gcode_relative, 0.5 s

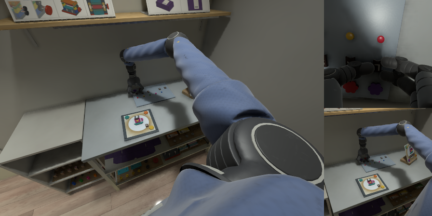R 954 -475 816, -1 0 -100, 30 95 -1, 11, tips 0 -19 159, 15 15 160, -15 14 160. Camera 121 -62 1494, 54 -48 -69, -66 -75 0

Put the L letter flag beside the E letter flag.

G91 G1 X-0.2 Y0.4 Z3.6 A0.2 B0.1 C4.5 S0.0
M100 (middle) 0.0 -1.1 -0.6
